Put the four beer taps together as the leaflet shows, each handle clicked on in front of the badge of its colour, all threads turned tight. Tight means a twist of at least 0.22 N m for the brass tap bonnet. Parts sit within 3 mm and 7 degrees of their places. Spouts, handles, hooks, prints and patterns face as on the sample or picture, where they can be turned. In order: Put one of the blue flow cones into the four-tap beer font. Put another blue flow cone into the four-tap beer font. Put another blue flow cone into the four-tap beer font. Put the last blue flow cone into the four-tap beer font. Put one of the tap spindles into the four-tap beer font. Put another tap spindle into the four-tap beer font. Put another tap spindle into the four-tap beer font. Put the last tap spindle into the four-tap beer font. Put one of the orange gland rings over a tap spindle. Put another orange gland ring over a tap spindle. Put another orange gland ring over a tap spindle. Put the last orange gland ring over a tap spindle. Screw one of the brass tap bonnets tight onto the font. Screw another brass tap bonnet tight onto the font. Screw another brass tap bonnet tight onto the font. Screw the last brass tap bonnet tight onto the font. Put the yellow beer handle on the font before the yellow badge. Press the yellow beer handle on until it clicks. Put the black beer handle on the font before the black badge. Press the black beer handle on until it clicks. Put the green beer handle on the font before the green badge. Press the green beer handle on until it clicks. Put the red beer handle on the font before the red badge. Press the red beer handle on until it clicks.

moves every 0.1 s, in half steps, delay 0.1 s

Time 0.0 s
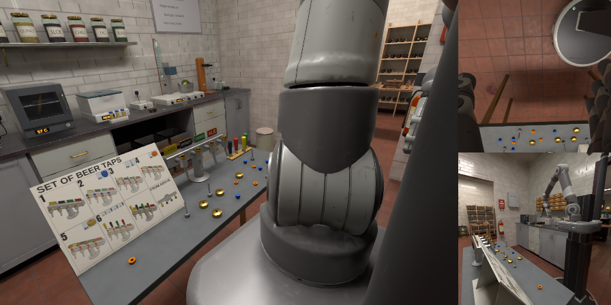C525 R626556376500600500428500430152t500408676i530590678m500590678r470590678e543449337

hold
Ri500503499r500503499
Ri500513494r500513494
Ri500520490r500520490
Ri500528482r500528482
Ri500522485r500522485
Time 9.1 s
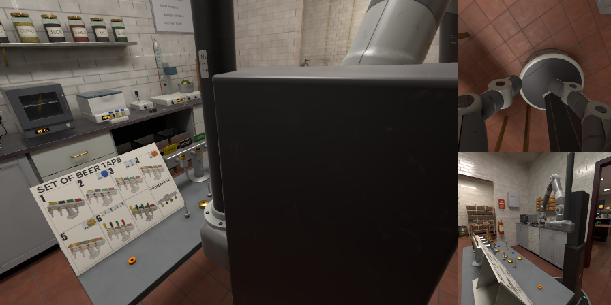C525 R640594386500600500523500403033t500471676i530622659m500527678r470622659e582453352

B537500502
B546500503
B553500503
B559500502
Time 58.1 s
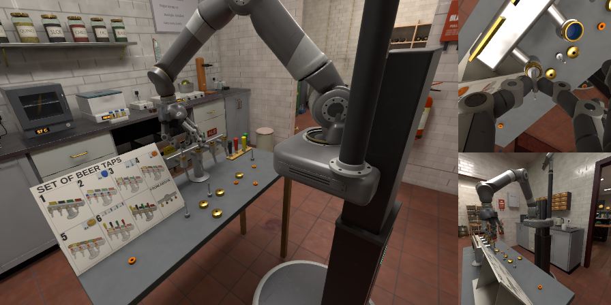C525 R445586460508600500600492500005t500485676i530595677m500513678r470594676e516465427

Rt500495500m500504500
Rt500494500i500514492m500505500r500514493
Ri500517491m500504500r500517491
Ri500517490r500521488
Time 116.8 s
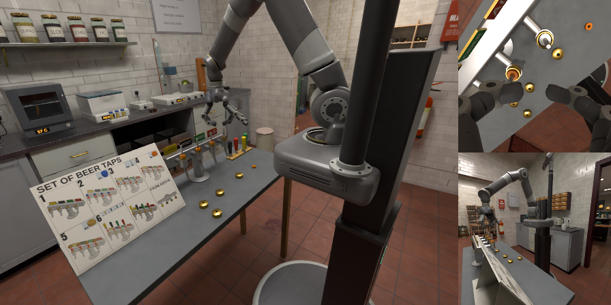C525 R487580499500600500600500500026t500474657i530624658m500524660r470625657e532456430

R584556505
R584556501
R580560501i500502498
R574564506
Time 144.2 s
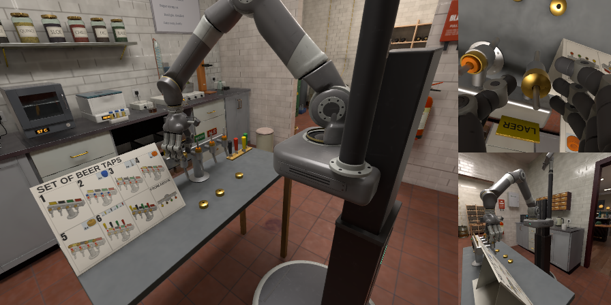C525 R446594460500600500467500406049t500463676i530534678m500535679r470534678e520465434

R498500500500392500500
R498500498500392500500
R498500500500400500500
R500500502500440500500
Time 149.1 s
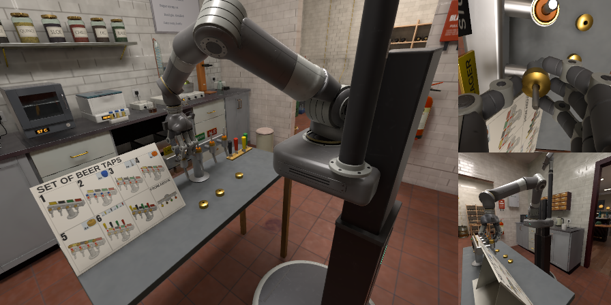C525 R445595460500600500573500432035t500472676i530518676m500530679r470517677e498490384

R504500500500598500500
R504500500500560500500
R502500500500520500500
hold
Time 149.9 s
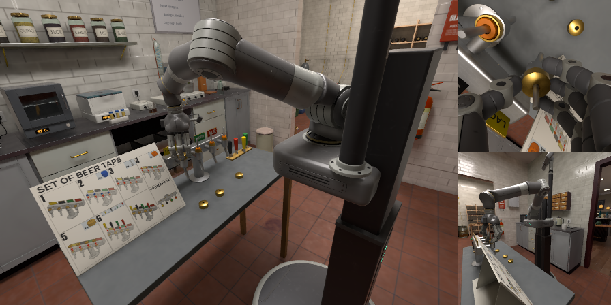C525 R445595460500600500516500401035t500472676i530518676m500530679r470517677e494501377

R502500498500474500500t500498500i500502500m500502500r500503500
R500500498500440500500t500496500i500504500m500503500r500505500
R498500498500408500500t500496500i500505500m500504500r500505500
R498500498500394500500t500492500i500512501m500505499r500514501
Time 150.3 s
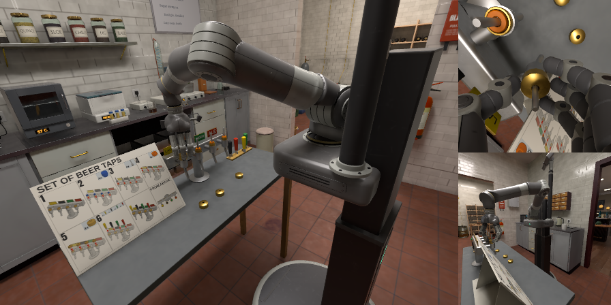C525 R446595460500600500540500408040t500469676i530520676m500532679r470519677e494500378

R498498500500392500500t500492500i500512501m500502499r500513501
R498498500500392500500t500497500i500510501m500500499
R500498500500394500500r500505501
R500500496500394500500i500503501
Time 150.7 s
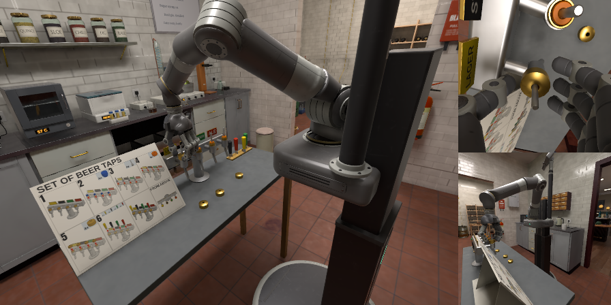C525 R445595460500600500595500468051t500462676i530532677m500536678r470532677e499488386

R500500496500396500500m500499500
R502498498500396500500r500501500
R502498500500394500500
R502498500498392500500
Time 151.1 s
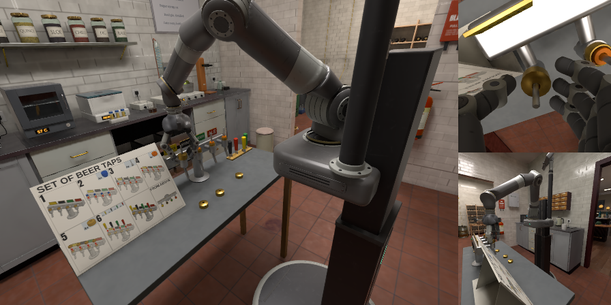C525 R445595459500600500588500547049t500463676i530535678m500535678r470534678e503478395

R502500498498394500500
R502500498500394500500
R502500498500392500500
R502500500500392500500
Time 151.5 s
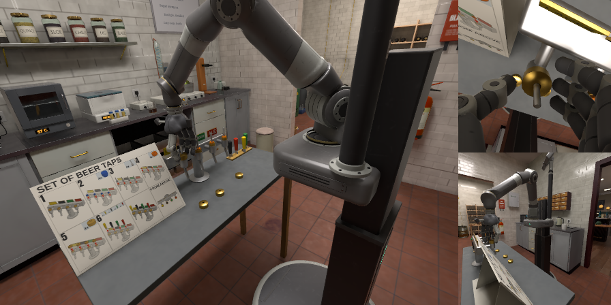C525 R446595459500600500524500597048t500463676i530535678m500535678r470535678e508471405

R504500502500394500500
R504498502498394500500
R504498500498392500500
R502500502500392500500
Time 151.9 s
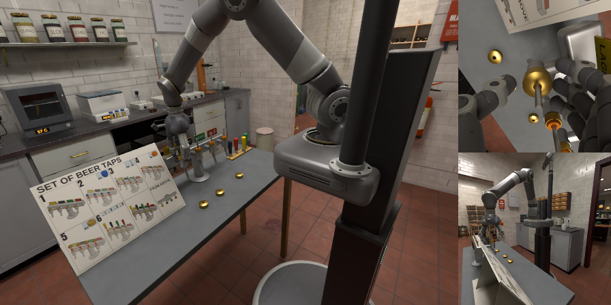C525 R446595459500600500444500583049t500463676i530535678m500535678r470535678e512467414

R502500502500394500500e510494529
R500500502500394500500
R500500502500392500500
R500500504500392500500
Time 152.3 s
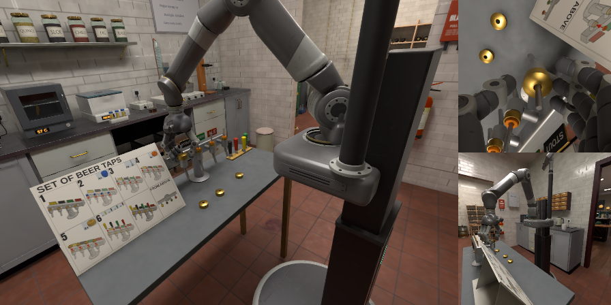C525 R446595459500600500401500515049t500463676i530535678m500535678r470535678e515466422

R500500504500392500500
R500500502500392500500
R500500502500394500500
R498500502500394498500
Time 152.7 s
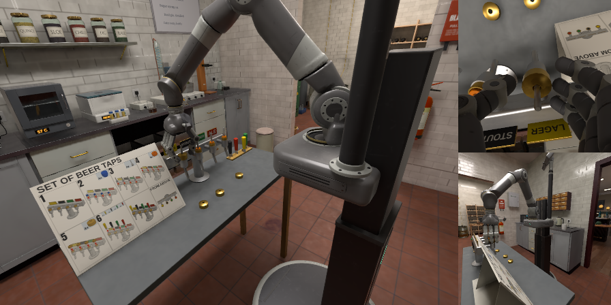C525 R446595460500600500423500436049t500463676i530535678m500535678r470535678e518465430

R498500500500392498500e504504526
R498502500498392500500
R498502500498392500500
R498502502500392500500
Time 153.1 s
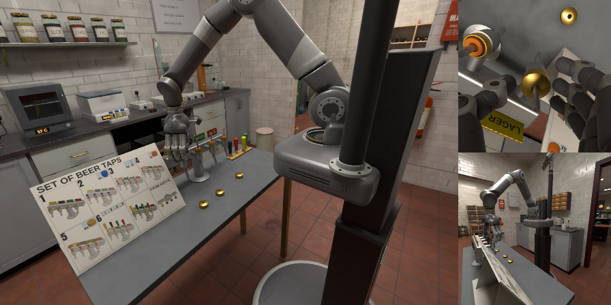C525 R446595460500600500496500400049t500463676i530535678m500535678r470535678e520465436

R498502500500398500500
R498502498500436500500
R500500500500478502500
hold
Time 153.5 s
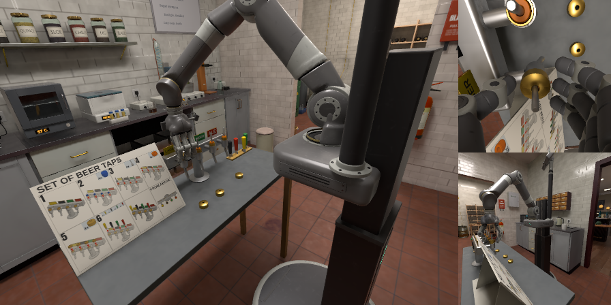C525 R445596460501600500561500421049t500463676i530535678m500535678r470535678e522467443

hold
Rt500504500i500496500m500496500r500497500
Rt500512500i500488500m500488500r500488500
Rt500512500i500488500m500488500r500488500
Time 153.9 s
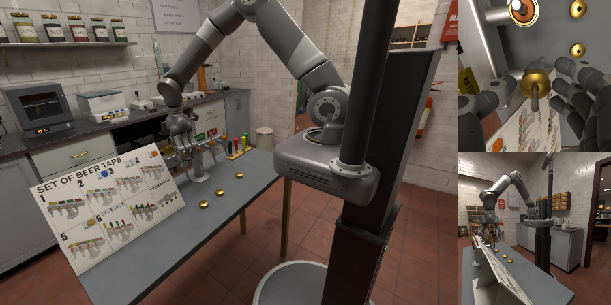C525 R445596460500600500562500422045t500464676i530533678m500533678r470533678e522466443

Rt500512500i500488500m500492500r500488500
Rt500504498i500500499m500496498r500500499
Rt500516494i500496498m500489496r500497498
Rt500526488i500492496m500482494r500492496
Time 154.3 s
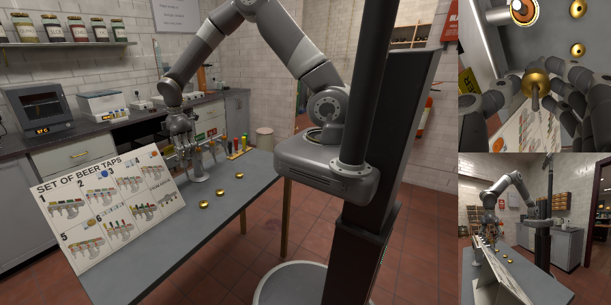C525 R445595460500600500562500422036t500470677i530522678m500530679r470523678e522466443

Rt500530486i500488495m500480493r500488495
R502500498500502500500t500531487i500488496m500476493r500488496
R504498496500524500500t500529488i500493498
R504498496500552500500m500473492e493496478
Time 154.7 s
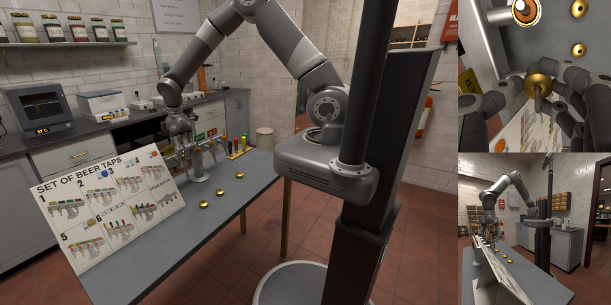C525 R445596460500600500560500420034t500475675i530511673m500532679r470511673e522467443

R506498494500576500500t500527488r500499500
R506498494502594500500
R504498494502600500500
R504498494500602500500
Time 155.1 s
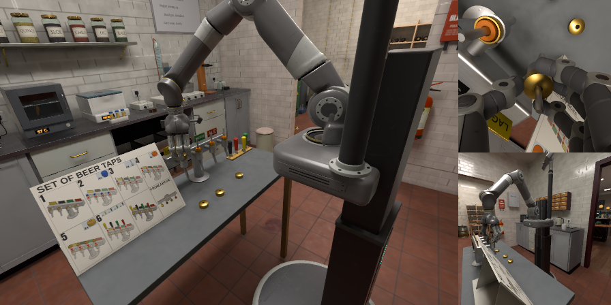C525 R446596461500600500503500400034t500475675i530509673m500532679r470509673e520466438

R504498494500602500500
R502498492502602498500
R500498492502602498500t500528488i500499500m500470491r500498500e484500459
R500498494502602500500e486500459
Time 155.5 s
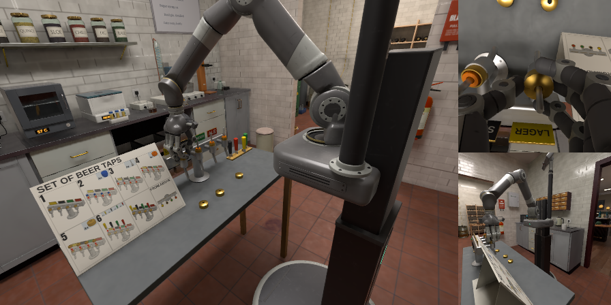C525 R446596460500600500432500427034t500476675i530509673m500532679r470509673e519465432

R498498494502602500500
R498498494500602498500
R496498496500602498500
R496500496500602498500
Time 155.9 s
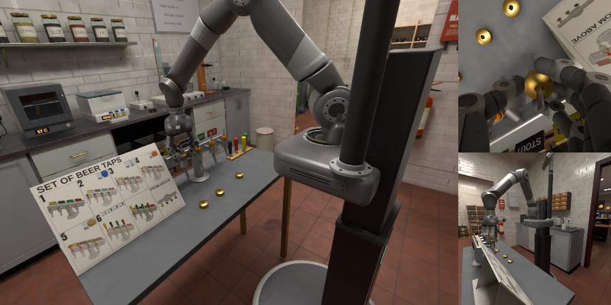C525 R447596459500600499400500496033t500476675i530508673m500533679r470508673e516465425

R496498498502602498500
R496498498502602498500e482510459
R496500500500602500500
R496500502500602500500
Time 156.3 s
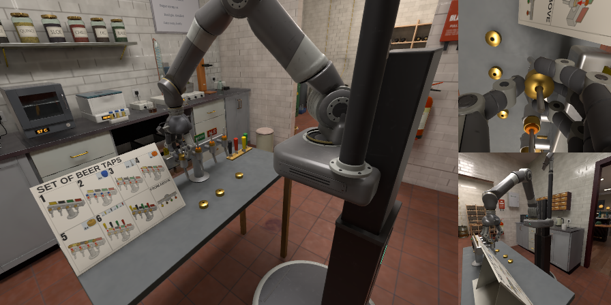C525 R446596458500600500426500567033t500476675i530508673m500533679r470508673e513467417

R496498502500602498500
R498498504500602498500e480518461
R500500504500602500500
R500500506498602500500
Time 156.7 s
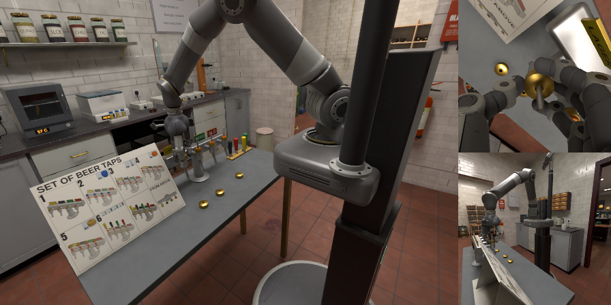C525 R445596458500600501494499600033t500476675i530508673m500533679r470508673e510470409

R502500506498602500500
R504500506500604500500e480526459
R504500506500602500500
R506500506498602500500t500527488i500499500m500468490
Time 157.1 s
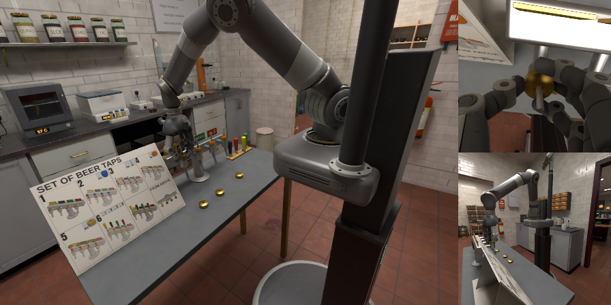C525 R444596458500600501566499575033t500476675i530508673m500533679r470508673e506474400

R508500506498604500500
R508500504500602500500
R508500502500592500500
R508500502500578500500
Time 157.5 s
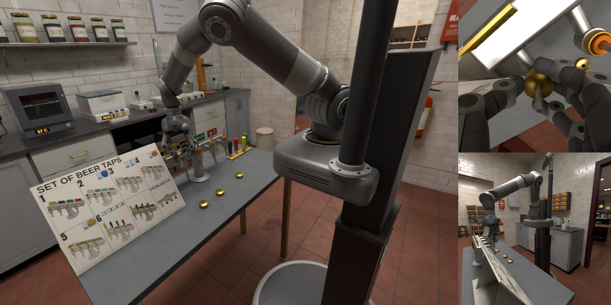C525 R444596459500600500600500509033t500476675i530507673m500533679r470508673e501481392

R508500500500560500500
R510500499500546500500
R508500498500540502500e493518480
R508500496500538502500
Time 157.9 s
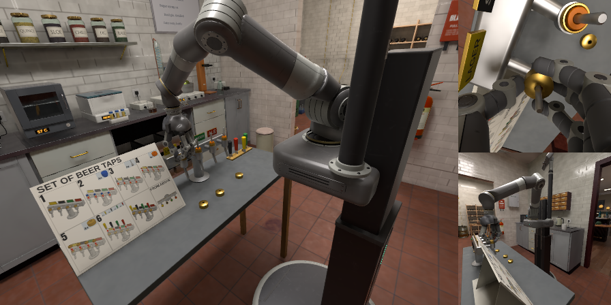C525 R444596460500600500594500467033t500476675i530507673m500533679r470508673e499487388

R508498496500538500500
R508500496500536500500
R506500496500528500500
R508500496500520500500
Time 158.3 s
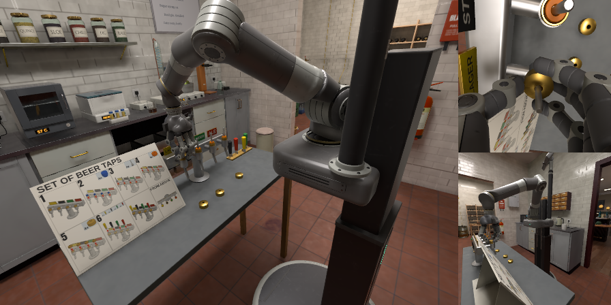C525 R444596460500600500583500444034t500476675i530507673m500532679r470508673e497491384

R502498500500500500500
hold
hold
hold
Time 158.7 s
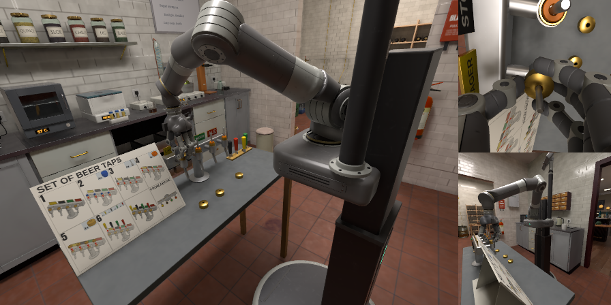C525 R444596460501600500582499443034t500476675i530507673m500533679r470508673e496491384

Rt500526488
hold
R502498498500512502500
R504498498502526502500
R504498500502536500500
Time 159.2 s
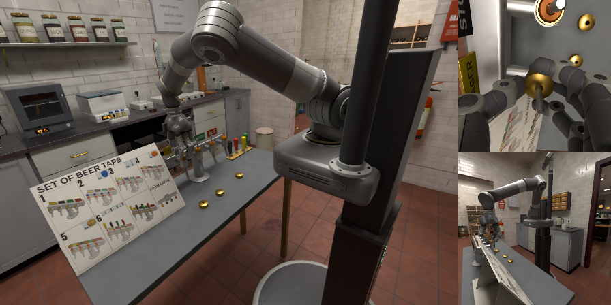C525 R444596460500600500579500438034t500476675i530507673m500533680r470508673e496492384

R504498500500538500500
R504498500500536502500
R504500498500534502500m500467488
R502500498500524500500t500527488i500499500m500465488r500496499
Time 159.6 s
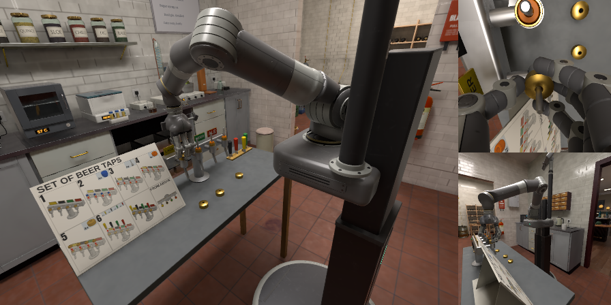C525 R445596461500600500561500421034t500476675i530507673m500533680r470509673e495495382

hold
Ri500498500r500499500
hold
Rt500524490m500470490
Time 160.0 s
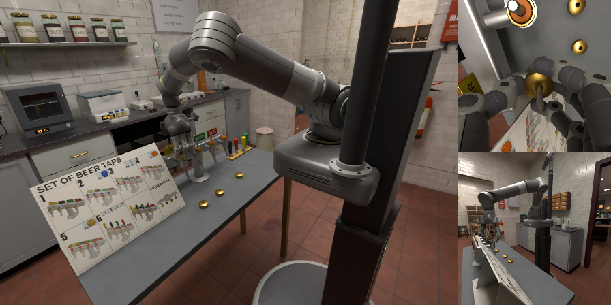C525 R444596461501600500555500417033t500477675i530506673m500533680r470506672e495496381

R504498498t500511497i500500499m500485497r500500499
Rt500499500i500501500m500500501r500499500
R504496498t500498500i500503500m500502500r500501500
R504496498t500498500i500505501m500503500r500503501
R502496500t500497499i500506501m500504499r500505500
Rt500491500i500518503m500507499r500519503
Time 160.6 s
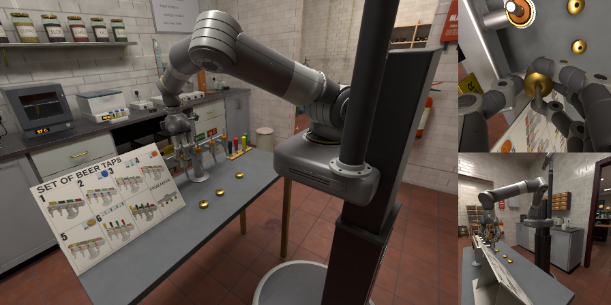C525 R445595461501600500555500416039t500473676i530508673m500535680r470507672e495496381

Rt500486499i500523504m500506498r500524504
Rt500490501i500521504m500502499r500522505
Rt500495500i500514503m500497499r500514503
Rm500495499
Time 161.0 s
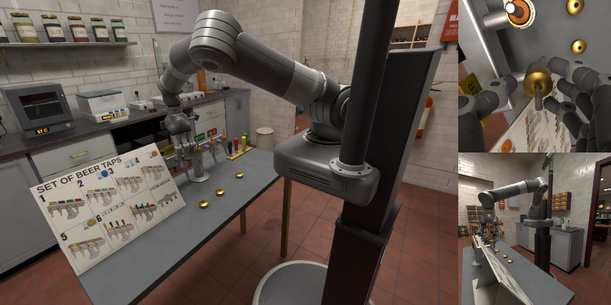C525 R445595461501600500555500416055t500463675i530529677m500541679r470528676e495496381

R502480498r500504500
R504452496i500502500r500502500
R515426487m500499500
R526410474500496500500
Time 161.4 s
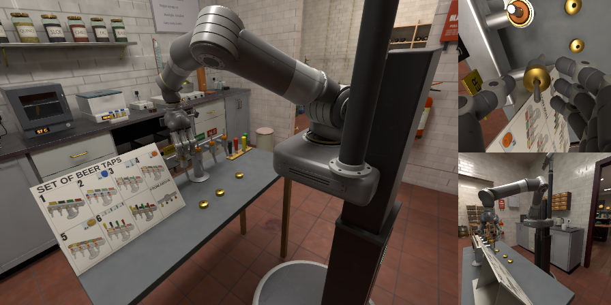C525 R445590460500600500555500416052t500462676i530535678m500537678r470535678e497493381

R536428462500464500500
R543462457500422500500
R541494458500400498500
R534514464500394498500
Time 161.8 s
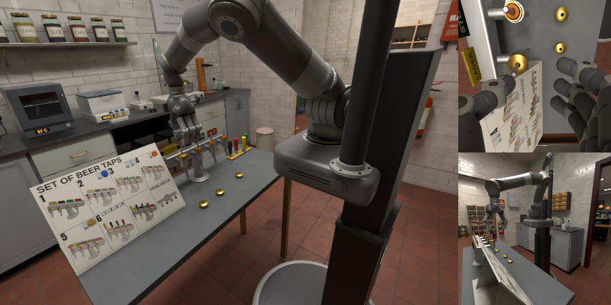C525 R453576452499600500577501436051t500462676i530536678m500536678r470535678e510478377

R530528470500392498500
R526534474500392498500
R523538477500394500500
R521540479500394500500
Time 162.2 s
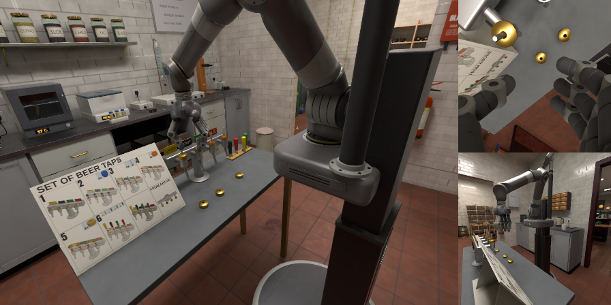C525 R459581445500600501599500514051t500462676i530536678m500536678r470535678e521466382

R519542481500392498500
R517542481500394498500
R517544483500394500500
R517546485498394500500
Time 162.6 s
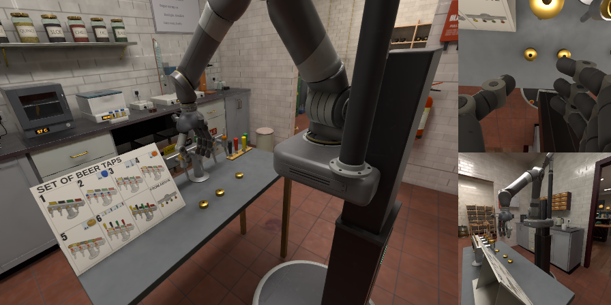C525 R464591441500600501557499582051t500462676i530536678m500536678r470535678e524461392

R515546487498394500500
R511546487500394500500
R509546487500394500500e486504531
R509548489500392500500e482508533
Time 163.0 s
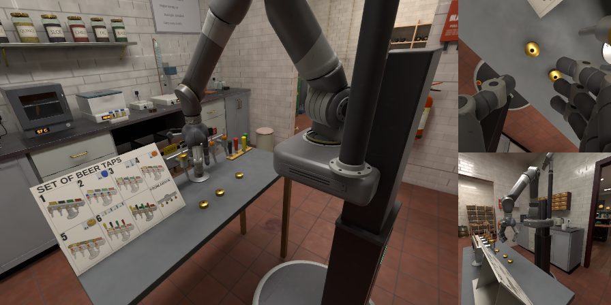C525 R467601438500600501477499597051t500462676i530536678m500536678r470535678e523460401

R502550494500392500500e480512539
R500550496500394500500e475516545
R496550498498394500500e473518548
R494550500498394500500
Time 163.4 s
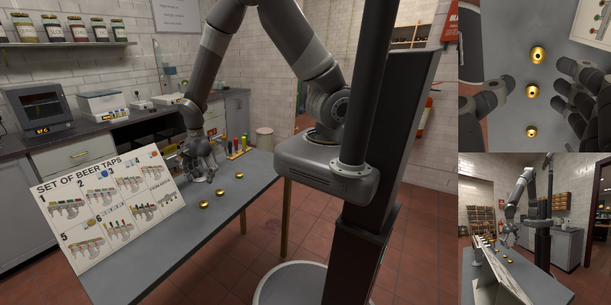C525 R468612436500600501412500548051t500462676i530536678m500536678r470535678e518463409

R492556504500404500500
R492562504500420502500
R496556502500450502500
R498542502500482500500
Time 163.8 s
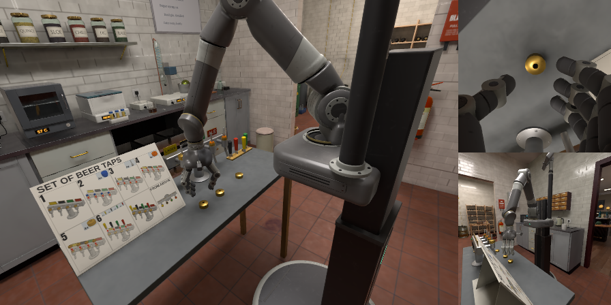C525 R466625436500600500403500477051t500462676i530536678m500536678r470535678e511469420

R500524502
hold
R500500500500500502500
hold
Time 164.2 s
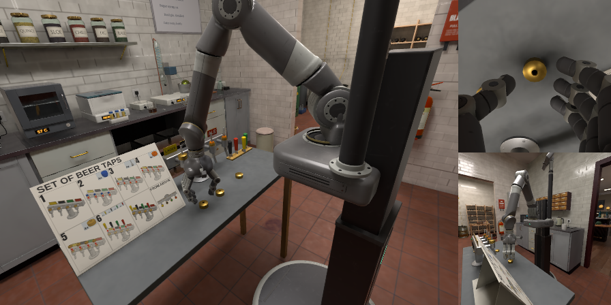C525 R465631436500600500405500469051t500462676i530536678m500536678r470535678e507473422

hold
R500514500
R500532500
R500540500
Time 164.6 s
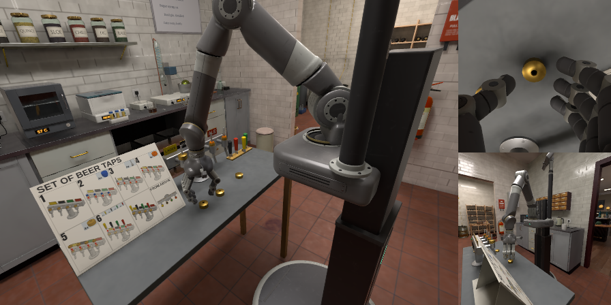C525 R465632436499600500405500469051t500462676i530536678m500536678r470535678e506474422

R500538500
R502532500
R502524500
R500514500
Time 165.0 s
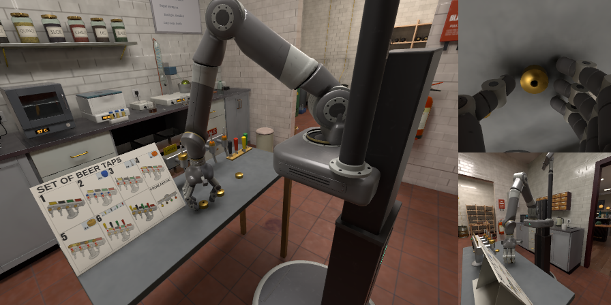C525 R466641436500600500405500469051t500462676i530536678m500536678r470535678e501480424

hold
hold
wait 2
Rt500505500i500494500m500495500r500495500
Rt500511500i500488500m500489500r500489500
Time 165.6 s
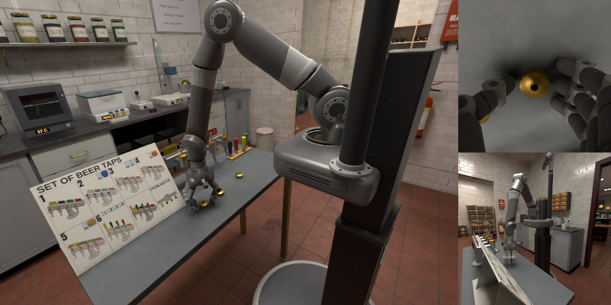C525 R466643436499600500405500469051t500462676i530536678m500536678r470535678e500481424

Rt500511500i500488500m500489500r500489500
Rt500502500i500499500m500499500r500499500
Rt500503499i500501500m500499500r500501500
Rt500506498i500500499m500497499r500500499
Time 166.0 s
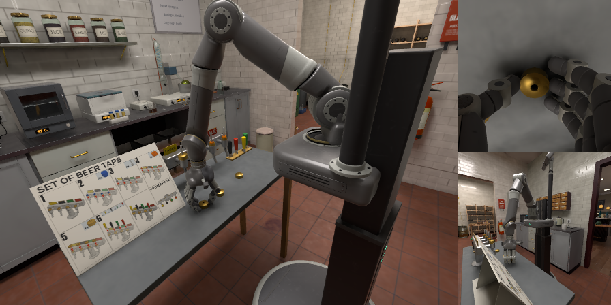C525 R466643436499600500405500469038t500469676i530527678m500530678r470527678e500481424

R500496500
R500482502t500507498i500496499m500494499r500496499
R500462504
R499436512500496500500t500505499r500498500
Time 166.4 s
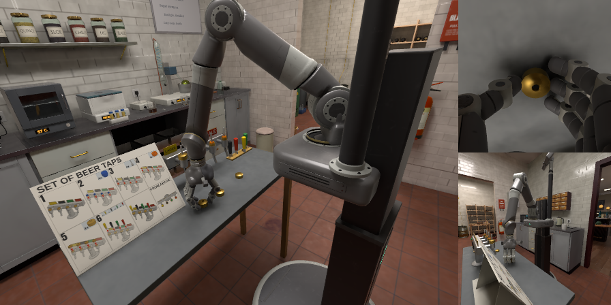C525 R465640436499600500405500469036t500471675i530525677m500530678r470526677e501480424

R499420518500490500500m500492498
R501426520500478498500t500505499i500499500r500499500
R499440520500468498500
R497450520500462500500
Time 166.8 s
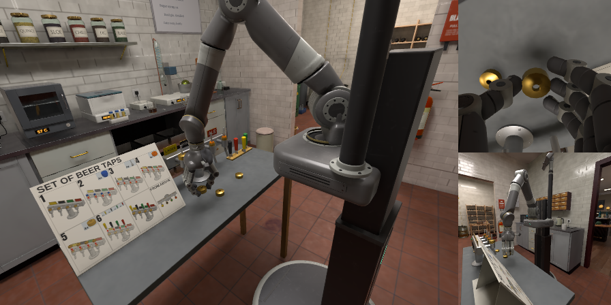C525 R465624440499600500410500457035t500472675i530524677m500530678r470524677e511470424

R499454520500462500500e531476510
R501456518500464498500
R497456518500464498500
R497456520500464500500
